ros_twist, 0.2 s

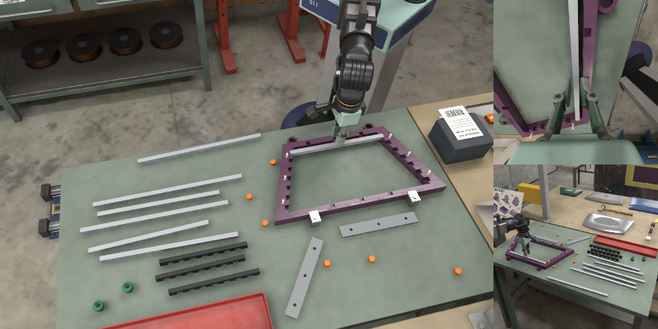R 478 301 61, 0 0 -100, -54 -84 0, 16. Base. Camera 1166 628 965, -40 -40 -82, -70 71 -1

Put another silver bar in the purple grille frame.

twist: {linear: {x: 0.160, y: -0.048, z: 0.062}, angular: {x: 0.00, y: 0.00, z: 0.00}}
gripper: {position: 0.024}
cmd_vel: {linear: {x: 0.000, y: 0.000}, angular: {z: 0.00}}
